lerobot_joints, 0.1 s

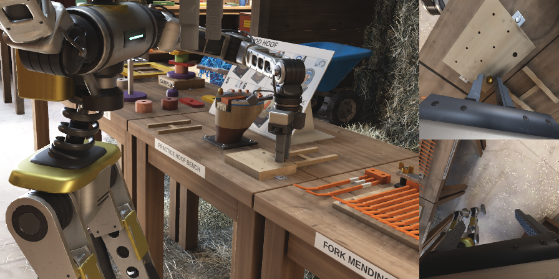R joints -5 126 27 94 -51 104 -161, 352 -381 383, 0 0 -100, 0 -100 0, 110. L joints 70 51 -81 108 -104 88 43, 415 212 38, -1 0 -100, 24 97 0, 28. Torso joints 426. Base. Camera 519 -1034 452, -22 93 -29, 97 24 4
{"right_j1.pos": -5.3, "right_j2.pos": 126.4, "right_j3.pos": 26.6, "right_j4.pos": 93.7, "right_j5.pos": -51.3, "right_j6.pos": 103.7, "right_j7.pos": -161.0, "right_grip.pos": 100, "left_j1.pos": 69.8, "left_j2.pos": 50.9, "left_j3.pos": -80.7, "left_j4.pos": 108.2, "left_j5.pos": -103.8, "left_j6.pos": 88.1, "left_j7.pos": 42.7, "left_grip.pos": 25, "t1.pos": 426.4, "forward.pos": 0.0, "left.pos": 0.0, "turn_left.pos": 0.0}

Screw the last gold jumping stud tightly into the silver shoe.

{"right_j1.pos": -5.3, "right_j2.pos": 126.3, "right_j3.pos": 26.6, "right_j4.pos": 93.7, "right_j5.pos": -51.3, "right_j6.pos": 103.7, "right_j7.pos": -161.0, "right_grip.pos": 100, "left_j1.pos": 69.5, "left_j2.pos": 51.0, "left_j3.pos": -80.8, "left_j4.pos": 108.3, "left_j5.pos": -104.1, "left_j6.pos": 87.7, "left_j7.pos": 42.6, "left_grip.pos": 25, "t1.pos": 426.4, "forward.pos": 0.0, "left.pos": 0.1, "turn_left.pos": 0.0}
